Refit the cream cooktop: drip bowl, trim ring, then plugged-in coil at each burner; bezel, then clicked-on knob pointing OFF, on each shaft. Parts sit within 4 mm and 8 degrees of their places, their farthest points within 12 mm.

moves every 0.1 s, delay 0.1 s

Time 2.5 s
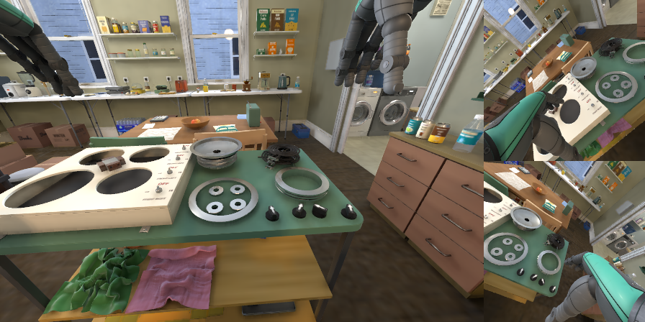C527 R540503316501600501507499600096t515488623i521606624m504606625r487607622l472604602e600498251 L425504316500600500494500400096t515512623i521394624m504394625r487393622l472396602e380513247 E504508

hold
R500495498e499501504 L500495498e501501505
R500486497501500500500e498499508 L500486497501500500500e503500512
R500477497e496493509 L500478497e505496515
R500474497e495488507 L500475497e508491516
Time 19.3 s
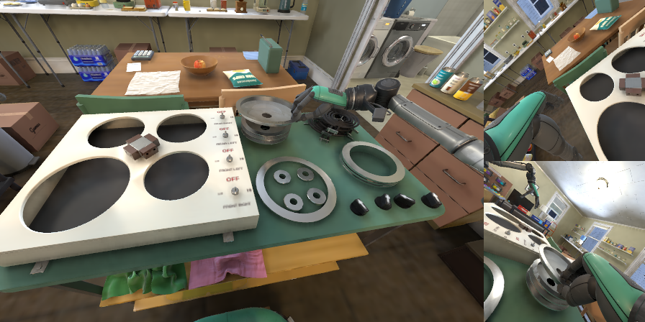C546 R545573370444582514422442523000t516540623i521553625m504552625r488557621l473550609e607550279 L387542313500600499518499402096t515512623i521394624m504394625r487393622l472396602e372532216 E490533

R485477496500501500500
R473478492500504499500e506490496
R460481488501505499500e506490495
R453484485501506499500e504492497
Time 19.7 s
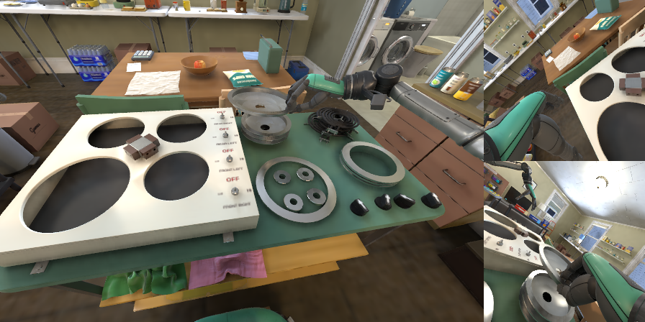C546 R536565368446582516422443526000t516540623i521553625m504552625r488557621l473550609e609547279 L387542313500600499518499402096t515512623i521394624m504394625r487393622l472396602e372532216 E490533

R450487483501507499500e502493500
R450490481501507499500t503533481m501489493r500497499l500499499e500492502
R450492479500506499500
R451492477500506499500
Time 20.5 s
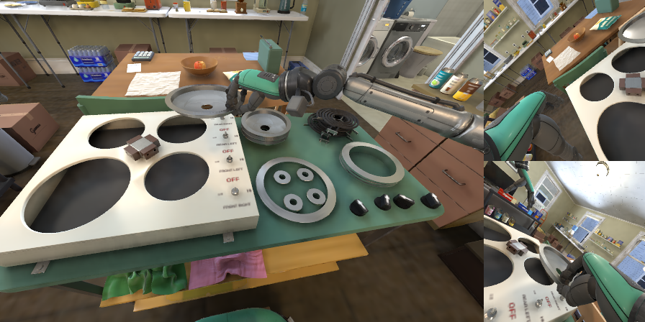C546 R493558350454585527425447539000t517541623i521553625m507552625r488556621l473549608e606538284 L387543313500600499518499402096t515512623i521394624m504394625r487393622l472396602e372532216 E490533

R455497470500506499500
R457498469501506499500
R458498468501506499500t502533482m498488493
R459498466501505500500e466508520
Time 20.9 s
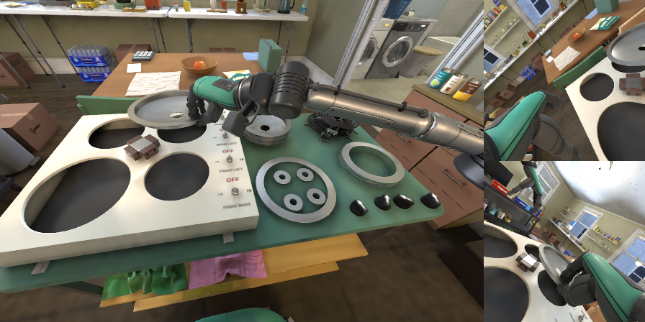C546 R474558337459586531427449545000t517541623i521553625m507552625r488556621l473549608e596539292 L387543313500600499518499402096t515512623i521394624m504394625r487393622l472396602e372532216 E490533

R460499464501505500500e461506520
R461501463500505499500e457506518
R462502462500504499500i498478489m497487492r501496499e454506515
R464502460501503499500e452504512
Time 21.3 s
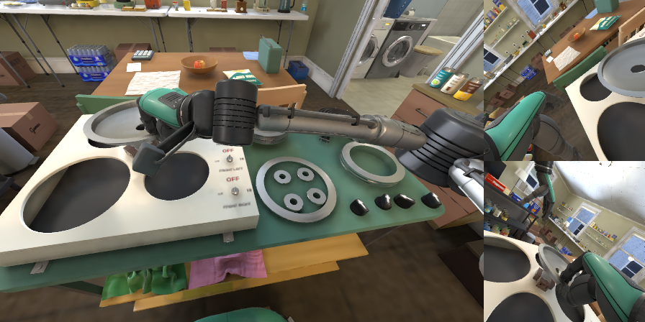C546 R456558321462586534430449551000t517540623i521553625m508552625r488556621l473549608e579542300 L387542313500600499518500402096t515512623i521394624m504394625r487393622l472396602e372532216 E490533

R466504459501503499500e450504509
R467505458500503499500t502533482i498477489m503491495e448503506
R468507457500503499500e447503501
R471510459500503500500e451504497
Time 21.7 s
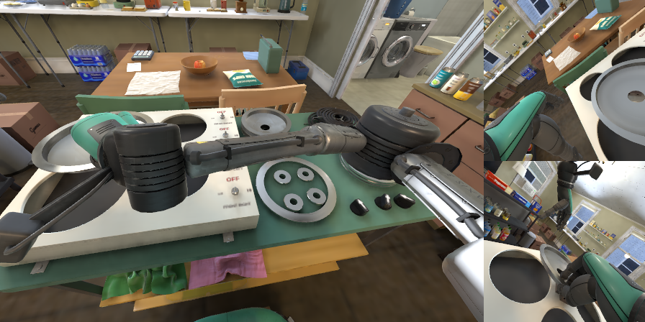C546 R441559303465587535432450554000t516541623i521554626m502551625r488555621l473549608e557543304 L387542313500600499518499402096t515512623i521394624m504394625r487393622l472396602e372532216 E490533

R476511464501502500500
R483513472t501532482i498476488m502489494
R490513483500501500500
R495510491
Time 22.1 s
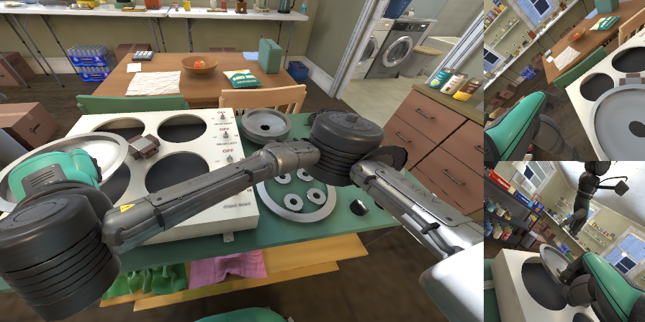C546 R432565289466587537433450555000t516541623i521554626m503551625r488555621l473549608e539545302 L387542313500600499518499402096t515512623i521394624m504394625r487393622l472396602e372532216 E490533

hold
hold
hold
hold
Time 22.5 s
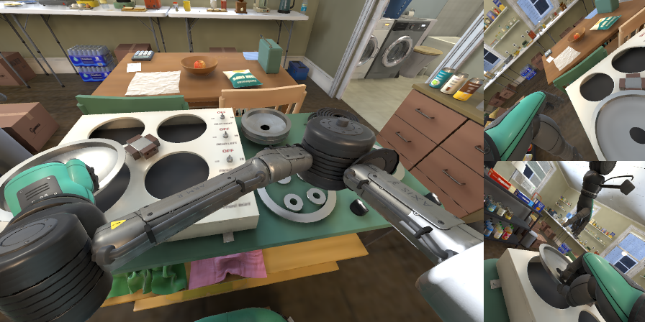C546 R431567288467587537433451556000t516540623i521554626m503551625r488556621l473549608e536547301 L387542313500600499518500402096t515512623i521394624m504394625r487393622l472396602e372532216 E490533

R498508500500500499500
R496517501500500498500
R496520500e498506498
R498519500500500500500e500505499
